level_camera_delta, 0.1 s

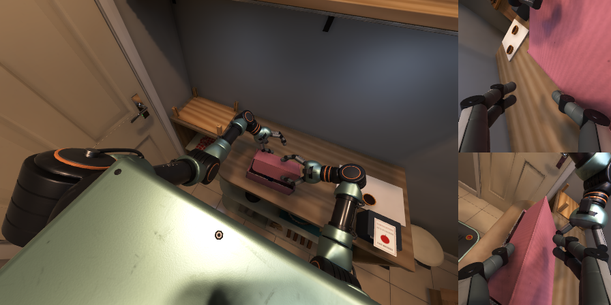R 244 608 299, -69 58 42, 9 -51 85, 61, tips 0 -41 145, 12 37 147, -12 37 147. L 246 652 443, 76 60 -23, -65 70 -31, 57, tips 0 37 145, 12 -37 147, -12 -37 146. Base. Camera 765, 0 85 53, 100 0 0

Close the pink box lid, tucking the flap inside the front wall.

R502502504501500499496t500504500i500500500m500500500 L500500498499500500502t500502500i500500500m500500500 B500500500
